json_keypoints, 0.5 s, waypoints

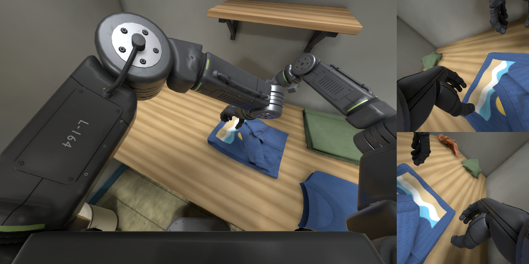R 613 -275 127, 0 1 -100, 53 85 0, 35, tips 13 15 105, 17 63 105, 4 63 105, -11 64 102, -23 65 91. L 478 -140 129, 0 0 -100, -89 -46 0, 35, tips 13 -15 105, 18 -63 105, 3 -63 105, -10 -63 102, -23 -65 92. Base. Head 0 52. Camera 129 -3 519, 61 0 -79, 0 -100 0
{"right": {"points": [613.4, -275.7, 247.3, 598.3, -298.3, 127.2, 627.5, -251.8, 127.4], "thumb": [12.8, 15.4, 104.6], "index": [17.3, 62.9, 105.4], "middle": [3.7, 62.9, 105.2], "ring": [-10.8, 63.8, 102.3], "little": [-23.3, 64.8, 91.4]}, "left": {"points": [478.2, -140.1, 248.8, 453.8, -152.7, 128.7, 503.0, -127.5, 128.8], "thumb": [12.9, -15.5, 104.9], "index": [17.9, -63.2, 105.1], "middle": [3.3, -63.5, 105.4], "ring": [-10.4, -63.4, 102.2], "little": [-23.0, -65.2, 91.6]}, "base": [0.0, 0.0, 0.000], "head": [-0.001, 0.909]}

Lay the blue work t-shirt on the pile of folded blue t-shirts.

{"right": {"points": [613.6, -275.0, 247.4, 598.5, -297.8, 127.3, 627.9, -251.0, 127.4], "thumb": [12.8, 15.6, 104.6], "index": [17.3, 62.8, 105.4], "middle": [3.7, 63.0, 105.2], "little": [-23.8, 65.0, 92.1]}, "left": {"points": [478.1, -139.1, 249.1, 453.6, -151.9, 129.1, 503.0, -126.6, 129.1], "thumb": [12.8, -15.5, 105.0]}, "base": [-22.5, -62.9, 0.257]}
